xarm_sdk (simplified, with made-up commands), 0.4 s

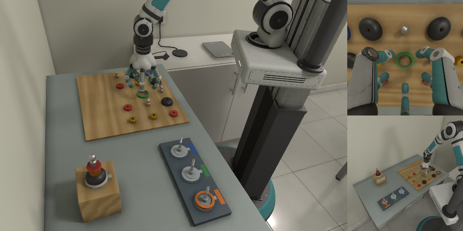R 536 74 68, 0 0 -100, 52 85 0, 82, tips 0 -49 147, 47 -15 146, 29 40 146, -29 40 146, -46 -15 146. Base. Camera 410 991 668, -2 -77 -64, -100 -5 8
arm.set_servo_cartesian([535.9, 73.5, 68.4, -180.0, -0.1, 148.7])
arm.set_gripper_position(443)
arm.move_thumb(0.0, -49.0, 146.5)
arm.move_index(47.0, -15.4, 146.4)
arm.move_middle(29.0, 39.6, 146.3)
arm.move_ring(-28.9, 40.3, 146.3)
arm.move_little(-46.4, -14.7, 146.5)
base.move(0.0, 0.0, 0.0)

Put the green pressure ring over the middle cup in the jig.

arm.set_servo_cartesian([536.3, 73.1, 52.4, -179.9, 0.2, 148.7])
arm.set_gripper_position(444)
arm.move_thumb(0.0, -48.9, 146.5)
arm.move_index(47.0, -15.5, 146.4)
arm.move_middle(28.9, 39.3, 146.2)
arm.move_ring(-29.1, 40.2, 146.2)
arm.move_little(-46.5, -14.7, 146.4)
base.move(-0.1, 0.2, 0.0)
